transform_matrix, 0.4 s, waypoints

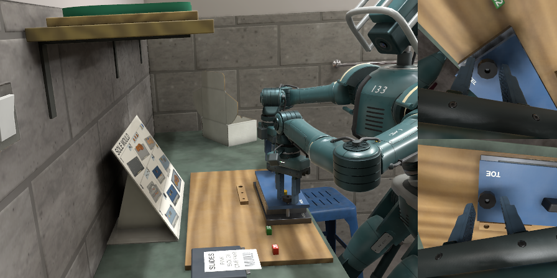R 376 -147 115, 0 0 -100, -30 95 0, 39. L 377 109 90, 0 0 -100, 65 -76 0, 38. Base. Camera 600 1147 547, -1 -97 -26, -100 3 -5
right matrix: -0.953 -0.303 0.001 0.376 -0.303 0.953 -0.001 -0.147 -0.001 -0.001 -1.000 0.115; gripper: 0.039
left matrix: 0.757 0.654 0.002 0.377 0.654 -0.757 0.001 0.109 0.002 0.001 -1.000 0.090; gripper: 0.038
base: 0.000 0.000 0.000

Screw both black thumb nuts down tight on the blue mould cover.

right matrix: -0.939 -0.345 -0.001 0.376 -0.345 0.939 0.000 -0.148 0.001 0.000 -1.000 0.090
